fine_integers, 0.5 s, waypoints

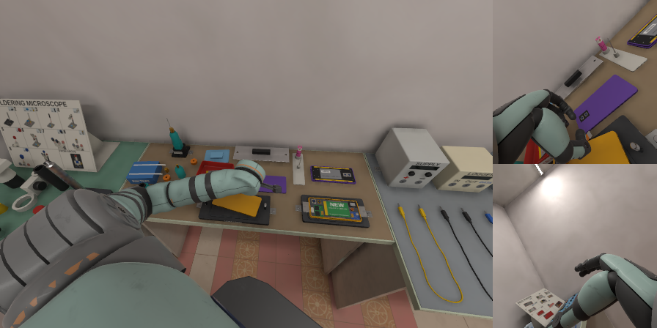R 296 -393 159, 100 6 8, 2 -93 36, 81, tips 13 -10 103, 18 89 104, 3 90 105. L 407 283 92, 0 -1 -100, -81 -58 0, 10, tips 15 -24 91, 15 -56 91, 6 -36 63. Base. Head 37 45. Camera 98 49 658, 50 42 -76, 60 -80 -5
29603,-39285,15900,19427,4162,21312,8060,1259,-1033,10330,1784,8898,10428,338,8962,10529,40744,28336,9169,27904,-14362,95,984,1477,-2355,9095,1482,-5564,9137,561,-3634,6279,0,0,0,6455,7939

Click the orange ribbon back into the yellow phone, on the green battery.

29590,-39272,15922,19439,4146,21306,8060,1258,-1031,10331,1785,8896,10429,337,8960,10529,37967,34536,4871,28140,-13911,36,1052,1469,-2385,9140,1476,-5587,9131,562,-3636,6290,-6,5,-3,6437,7934
